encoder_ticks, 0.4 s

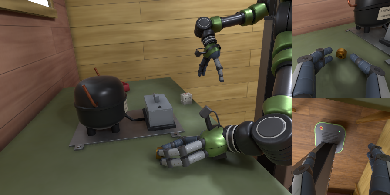R joints 2 -44 126 38 -94 72, 160 -156 911, 0 0 -100, 26 -97 0, 126, tips 0 -75 146, 12 74 147, -12 74 147. L joints 48 1 60 67 -90 -34, 489 350 867, 95 -20 -24, -26 -93 -25, 44, tips 0 31 145, 12 -30 147, -12 -30 146. Torso joints 772. Base. Camera 564 766 1154, -8 -94 -32, -99 11 -8
2072,1542,3485,2481,975,2863,126,0,-75,146,12,74,147,-12,74,147,2596,2057,2727,2809,1027,1664,44,0,31,145,12,-30,147,-12,-30,146,772,0,0,2048

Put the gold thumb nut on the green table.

2072,1542,3485,2481,975,2863,126,0,-75,146,12,74,147,-12,74,147,2595,2054,2737,2809,1025,1670,47,0,33,145,12,-32,146,-12,-30,146,772,0,0,2048
